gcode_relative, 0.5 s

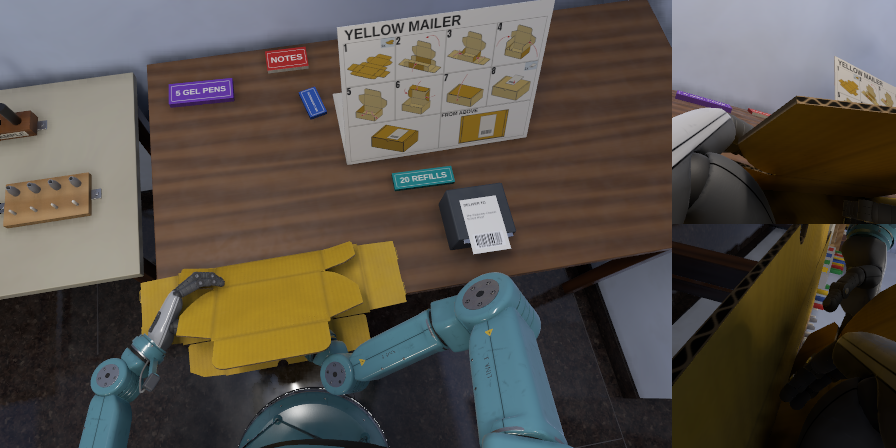R 411 -33 790, 85 -10 -51, 17 98 8, 60, tips 9 10 124, 16 84 125, 4 85 125. L 409 98 819, 11 -93 -36, -96 -1 -27, 60, tips 15 -11 124, 21 -83 126, 8 -89 125. Base. Camera 209 -88 1736, 33 -7 -94, -17 -99 1

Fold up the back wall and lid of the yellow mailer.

T1 G91 G1 X0.0 Y0.0 Z0.0 A0.0 B0.0 C0.0 S62.0
T2 G91 G1 X15.8 Y2.4 Z20.5 A2.1 B3.2 C-1.6 S40.2
T2 M100 (middle) 0.0 5.8 -0.9
